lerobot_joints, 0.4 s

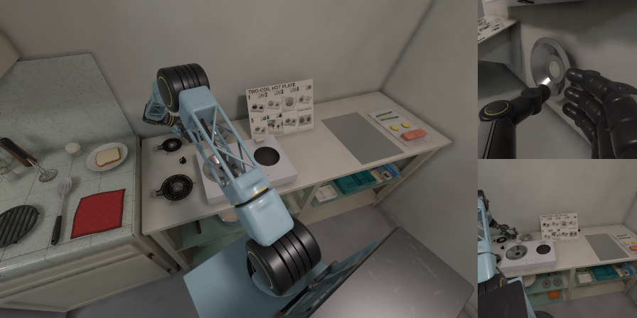R joints 0 59 9 75 -56 75 -44, 832 -122 82, -13 -73 -67, 12 66 -74, 19, tips 0 -22 176, 30 20 178, 0 20 178, -30 20 178. Torso joints 554. Camera 4 161 842, 54 -36 -76, -55 -83 0
{"j1.pos": -0.4, "j2.pos": 59.1, "j3.pos": 8.9, "j4.pos": 75.0, "j5.pos": -55.5, "j6.pos": 74.9, "j7.pos": -44.1, "grip.pos": 12, "thumb_x.pos": 0.0, "thumb_y.pos": -21.9, "thumb_z.pos": 175.6, "index_x.pos": 30.3, "index_y.pos": 20.1, "index_z.pos": 178.4, "middle_x.pos": 0.0, "middle_y.pos": 20.1, "middle_z.pos": 178.2, "ring_x.pos": -30.3, "ring_y.pos": 19.6, "ring_z.pos": 178.4, "t1.pos": 554.4}

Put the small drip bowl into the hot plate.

{"j1.pos": 0.2, "j2.pos": 62.3, "j3.pos": 7.6, "j4.pos": 74.5, "j5.pos": -56.4, "j6.pos": 72.1, "j7.pos": -42.8, "grip.pos": 12, "thumb_x.pos": 0.0, "thumb_y.pos": -22.4, "thumb_z.pos": 175.5, "index_x.pos": 30.3, "index_y.pos": 20.5, "index_z.pos": 178.2, "middle_x.pos": 0.0, "middle_y.pos": 20.5, "middle_z.pos": 178.9, "ring_x.pos": -30.3, "ring_y.pos": 19.4, "ring_z.pos": 178.3, "t1.pos": 554.5}
